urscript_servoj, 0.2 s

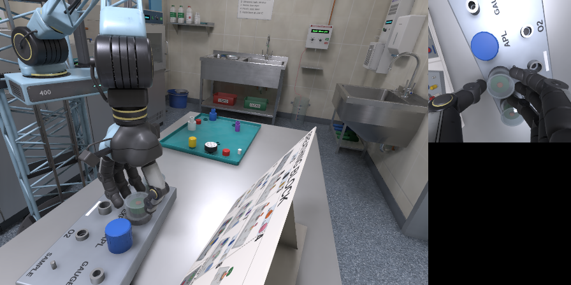R joints -16 52 -39 86 37 56 140, 811 -118 100, 0 0 -100, -100 -9 0, 52, tips 0 -37 175, 30 26 177, 0 39 178, -30 26 177. Torso joints 551. Base. Camera 1180 -348 439, -55 72 -43, 77 63 6
servoj([-0.2709, 0.9119, -0.6827, 1.4985, 0.6509, 0.9694, 2.4501])
rq_move(168)
set_thumb([0.000, -0.037, 0.175])
set_index([0.030, 0.026, 0.177])
set_middle([0.000, 0.039, 0.178])
set_ring([-0.030, 0.026, 0.177])
set_torso([0.551])
set_base([0.000, 0.000, 0.0000])

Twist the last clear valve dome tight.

servoj([-0.2734, 0.9068, -0.6846, 1.5017, 0.6493, 0.9708, 2.4524])
rq_move(167)
set_thumb([0.000, -0.037, 0.174])
set_index([0.030, 0.028, 0.177])
set_middle([0.000, 0.040, 0.178])
set_ring([-0.030, 0.028, 0.177])
set_base([0.000, 0.000, 0.0001])
